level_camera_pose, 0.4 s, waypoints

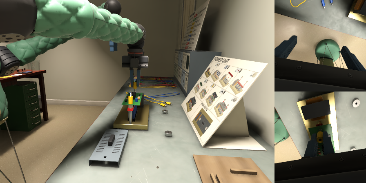R -8 161 790, 0 100 0, 100 0 -8, 15. L -129 16 1026, 0 100 1, -4 1 -100, 110. Camera 1107, 0 24 97, 100 -1 0
R498540448500600500600500492015 L468504507500600501496501400110

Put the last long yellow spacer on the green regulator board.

R498546448500600500600500492000
